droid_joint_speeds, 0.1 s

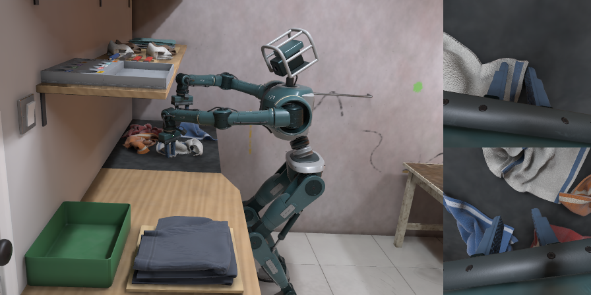R joints 99 35 -92 75 -84 95 -80, 554 -213 949, 0 0 -100, 86 51 0, 44. L joints 83 -4 -92 33 92 -84 -6, 596 15 814, -5 -6 -100, 67 74 -8, 27. Torso joints 317. Base. Camera 475 2026 1516, -6 -95 -31, -100 5 6

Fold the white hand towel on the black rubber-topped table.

[0.00, 0.00, 0.00, 0.00, 0.00, 0.00, 0.00, 0.60, 0.00, 0.00, 0.00, 0.00, 0.00, 0.00, 0.00, 0.76, 0.000, 0.000, 0.000, 0.00]
